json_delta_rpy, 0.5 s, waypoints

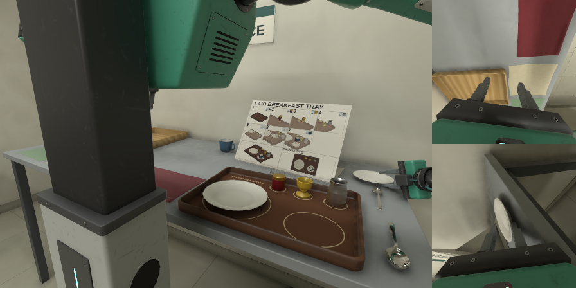R 576 -483 30, 72 59 -38, -29 -24 -93, 34. L 370 433 243, 6 25 -97, -96 26 0, 62. Base. Camera -328 -342 335, 84 49 -25, 50 -86 0

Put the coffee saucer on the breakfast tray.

{"right": {"position": {"x": -0.4, "y": -0.5, "z": -0.3}, "rotation": {"roll": 0.0, "pitch": 0.1, "yaw": 0.0}, "grip": 0.18}, "left": {"position": {"x": 0.1, "y": -0.1, "z": 0.0}}}
